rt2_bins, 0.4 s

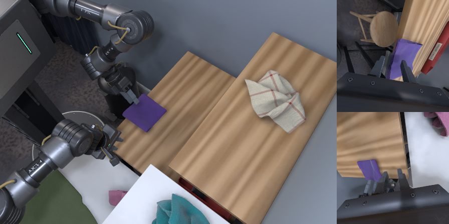R 504 -34 907, 7 36 -93, -19 -91 -37, 26. L 428 191 813, 64 -13 -76, 75 -14 65, 44. Base. Camera 857 -269 1842, -23 41 -88, 90 44 -3

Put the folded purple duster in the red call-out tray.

0 128 128 128 128 128 128 195 135 126 126 127 122 127 152 128 128 128
